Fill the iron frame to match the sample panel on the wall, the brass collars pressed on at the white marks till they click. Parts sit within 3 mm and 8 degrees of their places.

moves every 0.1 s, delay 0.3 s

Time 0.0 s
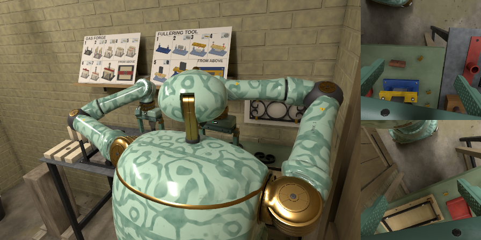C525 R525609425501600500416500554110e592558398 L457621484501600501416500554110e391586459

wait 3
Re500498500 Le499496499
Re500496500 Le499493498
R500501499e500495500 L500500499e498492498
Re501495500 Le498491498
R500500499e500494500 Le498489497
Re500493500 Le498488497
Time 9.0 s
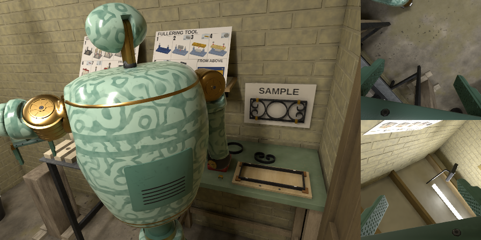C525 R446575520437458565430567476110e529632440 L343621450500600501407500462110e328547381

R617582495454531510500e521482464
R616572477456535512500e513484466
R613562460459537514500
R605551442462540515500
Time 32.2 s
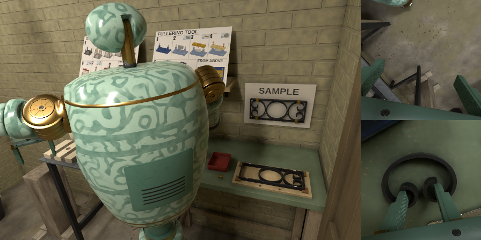C525 R507681560500600500417500556042e524612490 L343621450500600501407500462110e328546381

R500500499500500500460
R501500500500500500460
R500500500500500501470
hold
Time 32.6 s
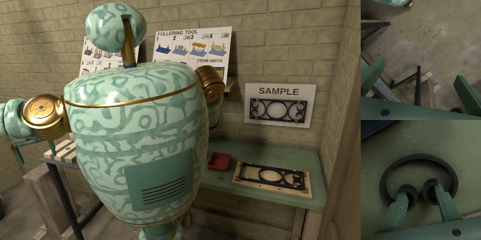C525 R507682560500600500417500556041e523612490 L343621450500600501407500462110e328546381

R500500500500500500500
hold
hold
R501489499500499500500
R504478496500497500500
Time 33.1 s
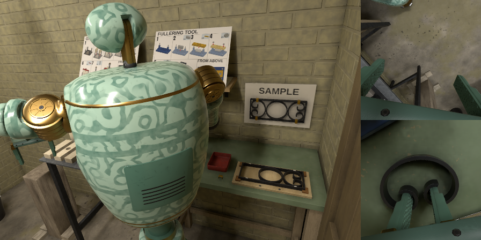C525 R507682560500600500417500555028e523612490 L343621450500600501407500462110e328546381

R516473486500491500500
R528474474500484499500
R536483465501478498500
R540493462501475498500
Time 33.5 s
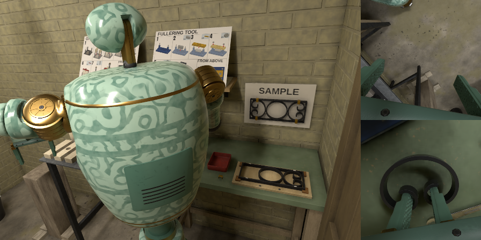C525 R510675558500600501413500550028e528615486 L343621450500600501407500462110e328546381

R540497461500472498500
R539498460500470499500
R538499459501469499500
R536499457501468499500
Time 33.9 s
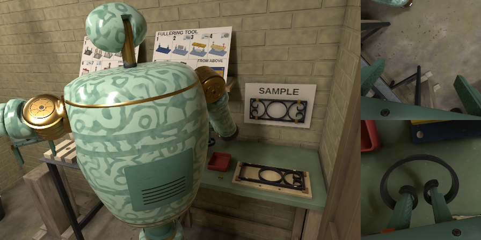C525 R527671542502600503401501514028e547619470 L343621450500600501407500462110e328546381

R533498455502468499500
R530498454502468499500
R528498453502468499500e527479450
R526498452501469500500e519479448
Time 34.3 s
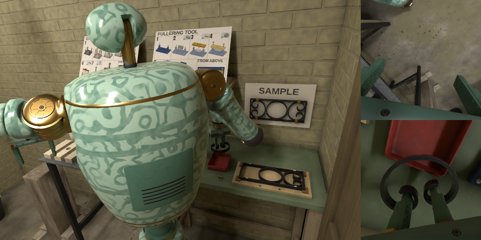C525 R541671526501600507404503473028e562616455 L343621450500600501407500462110e328546381

R523498450501471500500e513478447
R521499449502472500500
R521500450501475500500
R520501452501478500500e498477455
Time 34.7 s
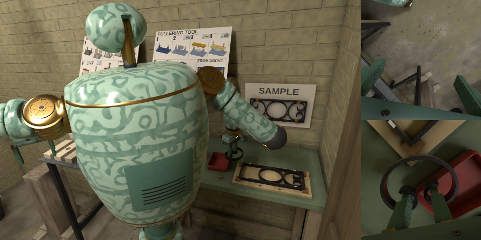C525 R555671502496599511431505428028e576604427 L343621450500600501407500462110e328546381

R516504462501483500500e489490463
R511506474500489500500e484502474
R505504487e489504488
hold
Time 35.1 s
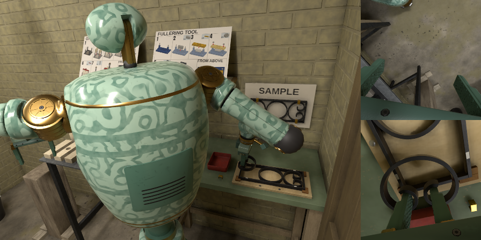C525 R563672482492599512458508409028e575596406 L343621450500600501407500462110e328547381

hold
hold
hold
hold
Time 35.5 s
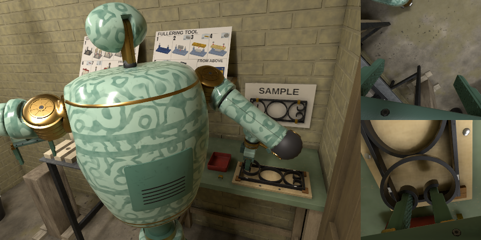C525 R565673479492599511462507408028e573597403 L343621450500600501407500462110e328546381

R497501501500499499500
R494504501500498498500
R495507501
R499507500
R501504498
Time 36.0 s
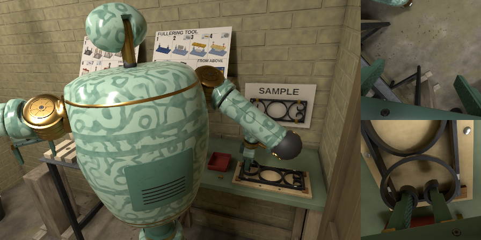C525 R563674480493599511464508407028e572598404 L343621450500600501407500462110e328546381

R501502496
R500502497498500498500
R500504499495500497500
R500507500493500496500
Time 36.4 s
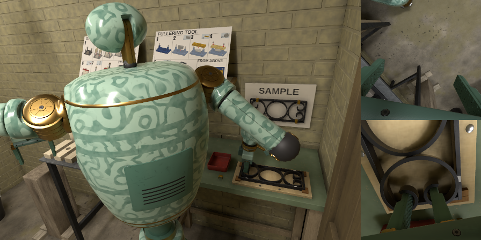C525 R563676479493599511464508407028e572599404 L343621450500600501407500462110e328546381

R500507501494500496500
R500505501496500497500
R499504500498500498500
R499502500
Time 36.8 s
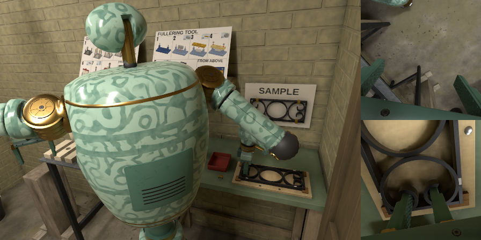C525 R563679479498600504464503407028e573600407 L343621450500600501407500462110e328546381

hold
hold
R500500500500500500510
R500500500500500500506
hold
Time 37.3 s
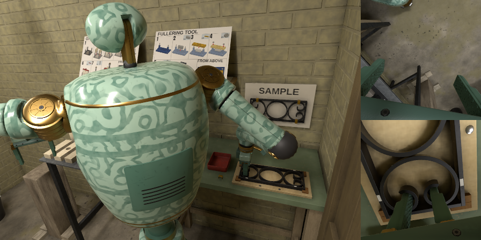C525 R563681479500600501464501407028e573601410 L343621450500600501407500462110e328546381

hold
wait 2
R500491500
R498481501500499500500
R489478503500494500500
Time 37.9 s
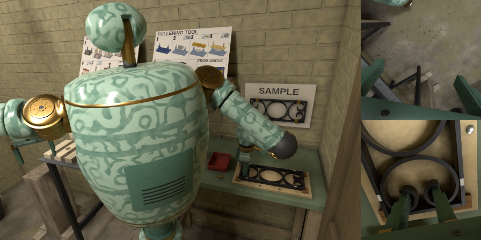C525 R563681479500600501464501407034e573601410 L343621450500600501407500462110e328546381

R477480505500489500500e506497507
R463487509500481500500e505504516
R452495512499473501500e505509527
R450498513499468501500e503511533
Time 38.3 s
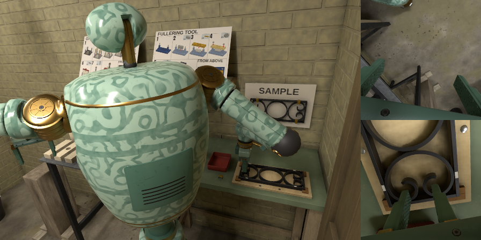C525 R560673480500600501470501405034e576598411 L343621450500600501407500462110e328547381

R452499512500467501500e500513535
R454500511500467501500e498513536
R455500510500466501500e494514537
R457500510499466500500e489516535
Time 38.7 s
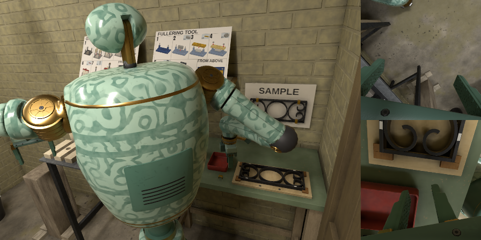C525 R542671484500600501505501400034e577601421 L343621450500600501407500462110e328546381

R458500510499467501500e485518533
R459500510500467501500e482518531
R459500510500467501500e479518530
R459500510500467501500e475517528
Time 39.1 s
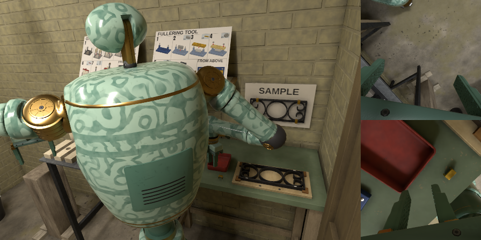C525 R520670488500600501559500420034e572610440 L343621450500600501407500462110e328546381

R459500510500467501500e472516527
R458499510500467501500e469515526
R456499510500467501500e466514526
R454500510500467500500e463512526
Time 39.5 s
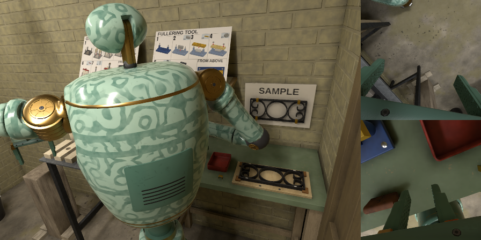C525 R504671492500600501589500454034e564616450 L343621450500600501407500462110e328547381

R453500511500467500500e460510525
R451500511500469501500e458507524
R451501511500472501500e458504522
R461502509500479501500e465502516
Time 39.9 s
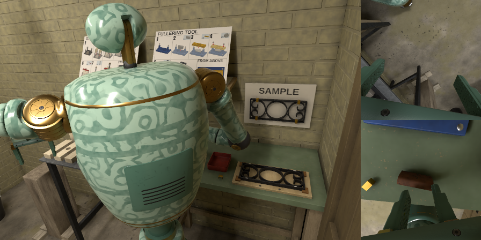C525 R482671497500600500599500510034e544623464 L343621450500600501407500462110e328547381

R474503506500487501500e477501509
R488503503500494501500
R497501500
hold
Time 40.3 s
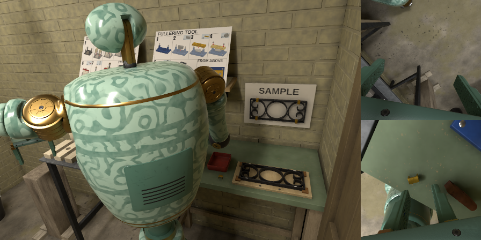C525 R464671500500600500590500544034e530624470 L343621450500600501407500462110e328546381

hold
R502506501500501500500
R504513502
R504517501500501500500
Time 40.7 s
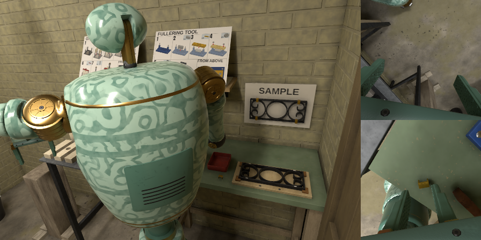C525 R461672501500600500587500549034e527625471 L343621450500600501407500462110e328547381

R503518500501501500500
R501516499
R500512499
R500506500
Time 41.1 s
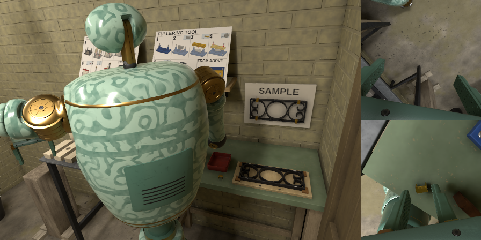C525 R462678502500600500588500548034e528625470 L343621450500600501407500462110e328547381

hold
hold
R500499500500500500466
hold
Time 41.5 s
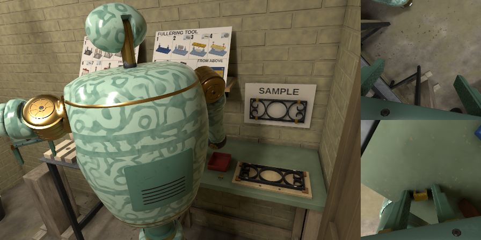C525 R462682502500600500588500548034e528625470 L343621450500600501407500462110e328547381

hold
hold
hold
hold
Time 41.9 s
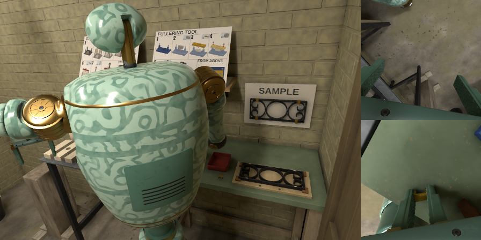C525 R462682502500600500588500548019e528625470 L343621450500600501407500462110e328547381

R501490500500501500500
R505480499500504500500
R518475498500511500500
R534476496500519500500e527498489
R545484494499525500500e536497483
R551493493499529499500e540493481
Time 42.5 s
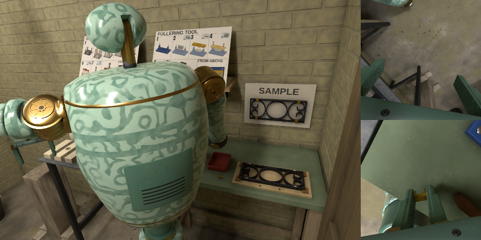C525 R464676501500600501590500544019e529625470 L343621450500600501407500462110e328547381

R552498493499531499500e541490479
R551500494500532499500e540488478
R549500494500533499500e537486478
R546500494500533499500e533484477
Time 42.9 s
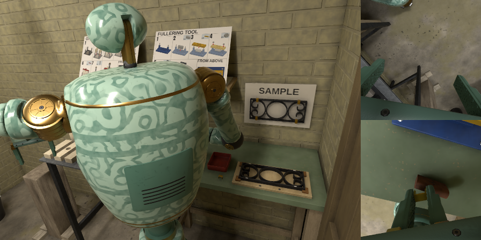C525 R486670499499600500600501499019e549622461 L343621450500600501407500462110e328546381

R545500494500532499500e530483477
R545500494500532499500e528483476
R544500494500532500500e525482475
R544500494500532500500e522482475
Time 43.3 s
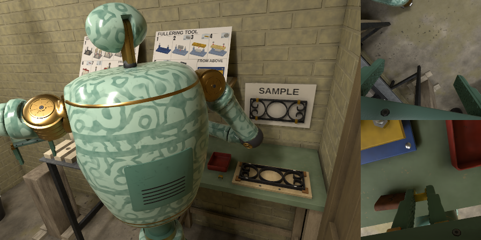C525 R505671497500600501590501456019e561617454 L343621450500600501407500462110e328546381

R545500494500532499500e518483474
R545499494500532499500e514485473
R546499494500532499500e510486472
R547500494500532499500e507488472
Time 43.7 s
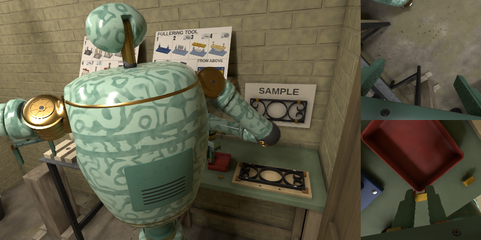C525 R527671495499600500552501415019e575607440 L343621450500600501407500462110e328547381

R549500493500532499500e504489473
R551501493500531499500e502491475
R551502493500529500500e499494479
R549504494500525499500e498497484
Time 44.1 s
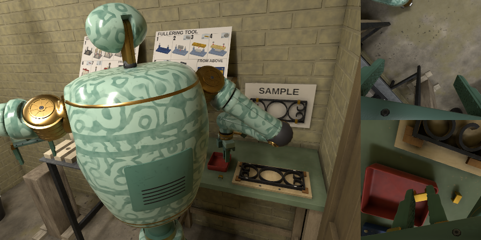C525 R545670493499600501511501401019e578602430 L343621450500600501407500462110e328547381

R536508495500518499500
R523511496500512499500
R511507499
R503502500500501500500
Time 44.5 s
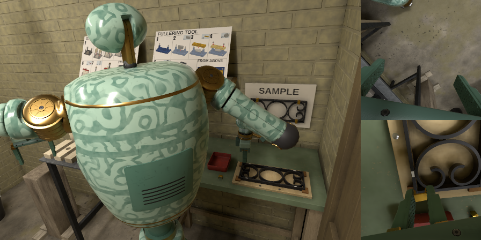C525 R568673491499600501468500405018e579599420 L343621450500600501407500462110e328547381

hold
hold
hold
R499500500
hold
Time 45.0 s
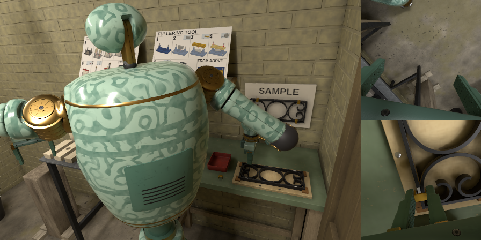C525 R571674490500600501463500407018e578600420 L343621450500600501407500462110e328547381

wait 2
R500500501
R501502501500500501500
R501505500
R501507500
R500508500
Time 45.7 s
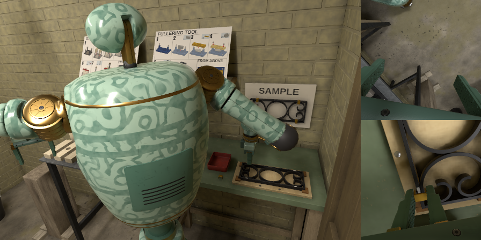C525 R571675491499600501463500407018e578600420 L343621450500600501407500462110e328547381

R500507500
R500506500
R500505500
hold
